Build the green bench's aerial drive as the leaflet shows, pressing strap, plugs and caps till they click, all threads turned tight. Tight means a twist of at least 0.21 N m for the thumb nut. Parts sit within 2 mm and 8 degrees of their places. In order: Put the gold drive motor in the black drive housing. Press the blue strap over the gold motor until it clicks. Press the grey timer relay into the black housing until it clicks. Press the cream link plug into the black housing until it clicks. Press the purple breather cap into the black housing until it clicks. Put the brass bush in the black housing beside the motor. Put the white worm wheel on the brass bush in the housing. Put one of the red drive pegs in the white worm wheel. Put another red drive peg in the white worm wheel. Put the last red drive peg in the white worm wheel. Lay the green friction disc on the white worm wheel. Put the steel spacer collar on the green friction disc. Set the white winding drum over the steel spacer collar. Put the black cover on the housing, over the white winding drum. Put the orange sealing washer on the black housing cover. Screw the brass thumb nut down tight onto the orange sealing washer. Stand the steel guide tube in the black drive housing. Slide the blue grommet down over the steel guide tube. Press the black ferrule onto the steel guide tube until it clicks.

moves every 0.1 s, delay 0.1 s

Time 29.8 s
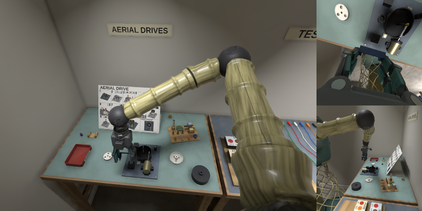C540 R459667354499599488600500491061e567561384 E473539

R531520499529500497500e484496502
R530520499529500496500e475506504
R529520499529500496500e469514506
R525517499525500497500e470517506
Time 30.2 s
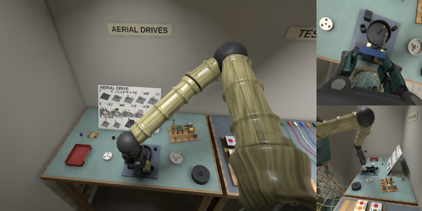C540 R473676353502595531600500491061e562559384 E472539

R520513499520500498500e472518504
R514509499514501498500e478516503
R508505500509501498500
R504503500505500499500
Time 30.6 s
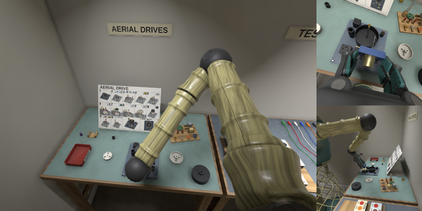C540 R481682353505582557600501491061e551565386 E472539

hold
hold
hold
R499504498
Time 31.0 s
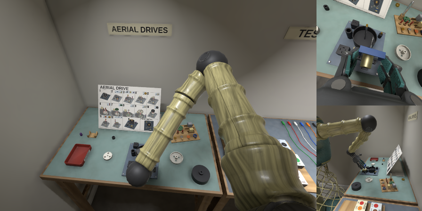C540 R482683353505579561600501491061e549567386 E472539

R498509497
R498514498500501499500
R499517499e494514502
R500515499500500500500e497513501
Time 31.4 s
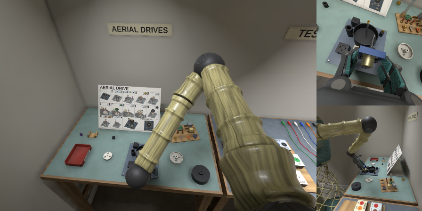C540 R482686352506579561600500490061e546570387 E472539

R500511499e498508501
R500507500e499507500
R500505500
hold
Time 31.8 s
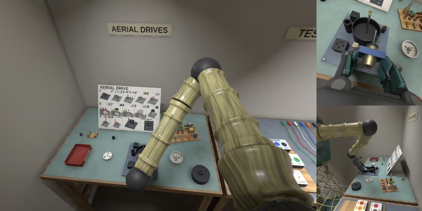C540 R482692352506579561600500490061e545575387 E472539

hold
hold
R500503500499500500500
R500506500
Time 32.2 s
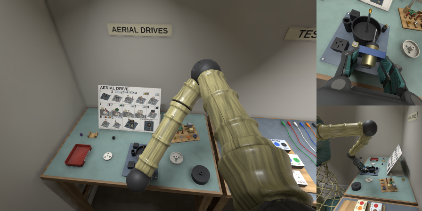C540 R482693352506579561600500490061e545576387 E472539

R500507501499500500500
R500508501498500500500
R500508501497500500500
hold
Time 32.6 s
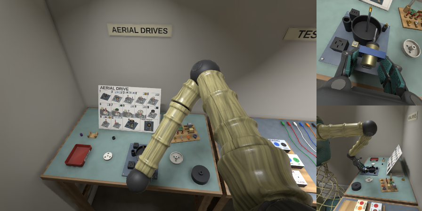C540 R482694352506579561600500490061e545576387 E472539

hold
R500504501498500500500
R500500500499500500510
hold
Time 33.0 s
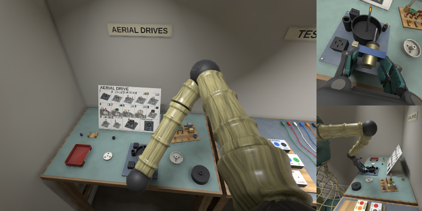C540 R482694352506579561599500490061e544576387 E472539

hold
R500499499500500500500
R500498499
R499493499e502496500
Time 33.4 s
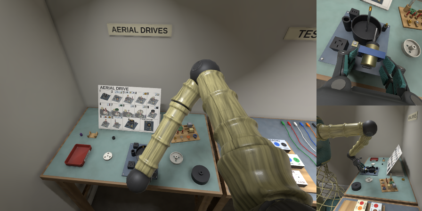C540 R482694352506579561600500490071e544576387 E472539

R500485500e507489500
R502473503499499500500e515478498
R507465508498499500471e527468496
R516471519495499500500e549466493
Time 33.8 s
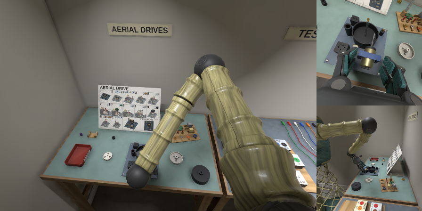C540 R483685353505580560600500491071e548571386 E472539

R526484532493498499500e566469489
R534495541491497499500e577476483
R538501545490497500500e579481478
R539503545489497500500e574485474
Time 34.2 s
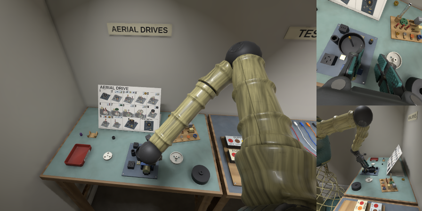C540 R495679367504586551600498495042e573557381 E472539

R538503545489496500500e563487473
R537502545490496500500e555491473
R538502546490497500500e547493475
R538503545490497500500e537495478
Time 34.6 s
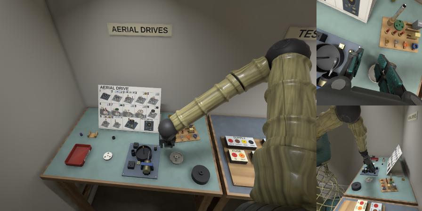C540 R512680387501593537600498500042e602552370 E473539

R538502546490496499500e528496482
R538503546490496499500e521498486
R538502546490496499500e515500490
R538502546490497499500e512504493
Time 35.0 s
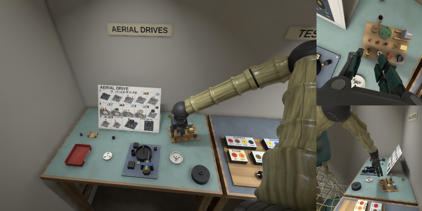C540 R528682407500598522600499506042e615551362 E472539

R536502545490497500500e507507497
R533502541491497500500e503508500
R530502536492497499500e499509503
R524502528494497499500
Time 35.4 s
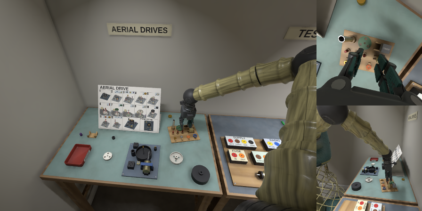C540 R544683425499600507599500510042e619553360 E472539

R518500522496498500500
R512500514497499499500
R507500509498499499500
hold
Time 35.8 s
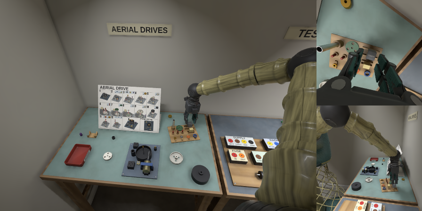C540 R551683434500600500599500513042e618556361 E472539

hold
R500499499
hold
hold
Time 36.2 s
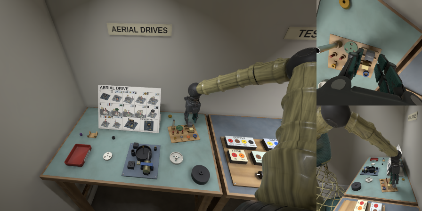C540 R552683435500600500599500513042e617556362 E472539

R500505500
R501511500500499500500
R501517500
R500519500
